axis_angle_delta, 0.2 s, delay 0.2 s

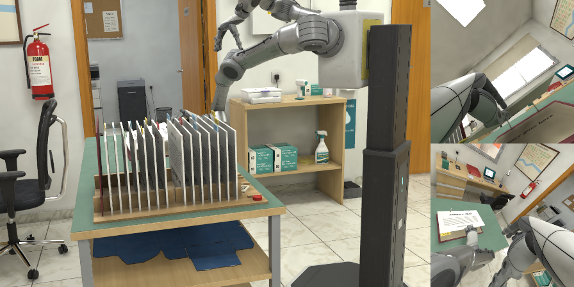R 557 75 1283, 0 0 -100, 100 0 0, 104, tips 9 -10 133, 25 112 135, 7 113 135, -11 113 131. L 778 233 940, 52 68 -51, -31 -41 -86, 1, tips 16 -37 135, 18 -59 135, 7 -49 68, -11 -46 61. Base. Camera -584 1764 1333, 57 -79 -23, -81 -58 -3

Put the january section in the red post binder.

right position: 0.0 0.0 0.0; rotation: -0.84 0.53 -0.10 0.1
left position: 0.2 0.3 -3.7; rotation: -0.78 0.63 0.02 5.9; gripper: 0.6; thumb: 0.0 0.2 -0.1; index: -0.1 -0.6 0.0; middle: 0.0 0.2 0.9; ring: 0.0 0.3 1.0
base: 0.0 0.0 0.0
